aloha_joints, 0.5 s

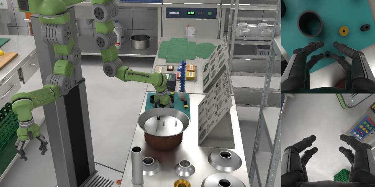R joints 75 -29 73 66 125 141 -8, 174 -546 197, 0 0 -100, 53 85 0, 60, tips 18 -38 147, 18 38 147, -18 38 147, -18 -38 147. L joints -2 -4 5 94 24 -116 -146, 423 251 37, 2 26 -97, 100 -9 0, 22, tips 18 20 146, 18 -18 146, -18 -19 145, -18 18 146. Torso joints 838. Base. Camera 1198 -1354 1149, -44 76 -48, 87 49 -3
[-0.030, -0.062, 0.090, 1.633, 0.412, -2.019, -2.548, 0.17, 0.018, 0.020, 0.146, 0.018, -0.018, 0.146, -0.018, -0.019, 0.145, -0.018, 0.018, 0.146, 1.310, -0.506, 1.269, 1.150, 2.180, 2.469, -0.144, 0.47, 0.018, -0.038, 0.147, 0.018, 0.038, 0.147, -0.018, 0.038, 0.147, -0.018, -0.038, 0.147, 0.838, 0.000, 0.000, 0.000]

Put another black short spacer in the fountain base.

[-0.029, -0.057, 0.076, 1.614, 0.390, -1.975, -2.565, 0.19, 0.018, 0.021, 0.147, 0.018, -0.020, 0.147, -0.018, -0.016, 0.147, -0.018, 0.015, 0.147, 1.309, -0.506, 1.269, 1.150, 2.180, 2.469, -0.144, 0.47, 0.018, -0.038, 0.147, 0.018, 0.038, 0.147, -0.018, 0.038, 0.147, -0.018, -0.038, 0.147, 0.838, 0.000, 0.000, 0.000]
